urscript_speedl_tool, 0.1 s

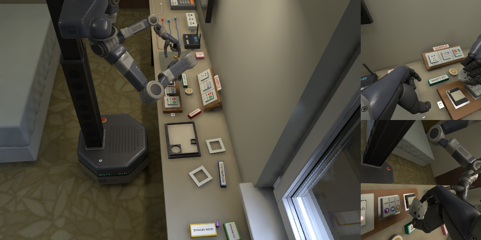R 40 1217 1342, 17 96 21, -77 0 64, 29, tips 15 17 124, 15 76 125, 6 46 63, -10 42 56, -22 41 51. L 20 1202 1517, 6 85 -53, -99 0 -11, 40, tips 15 -9 125, 15 -84 125, 6 -44 74, -10 -40 66, -21 -39 60. Base. Camera 1327, 4 77 64, 100 -6 0

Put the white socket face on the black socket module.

speedl(in_tool([-0.004, 0.042, 0.023, -0.19, 0.00, -0.67]), a=5) # right
rq_move(218) # right
set_thumb([0.000, 0.000, 0.000]) # right
set_index([0.000, 0.000, 0.000]) # right
set_middle([0.000, 0.000, 0.000]) # right
set_ring([0.000, 0.000, 0.000]) # right
set_little([0.000, 0.000, 0.000]) # right
speedl(in_tool([0.000, 0.000, 0.000, 0.00, 0.00, 0.00]), a=5) # left
rq_move(149) # left
set_thumb([0.000, 0.000, 0.000]) # left
set_index([0.000, 0.000, 0.000]) # left
set_middle([0.000, 0.000, 0.000]) # left
set_ring([0.000, 0.000, 0.000]) # left
set_little([0.000, 0.000, 0.000]) # left
set_base([0.000, 0.000, 0.00])
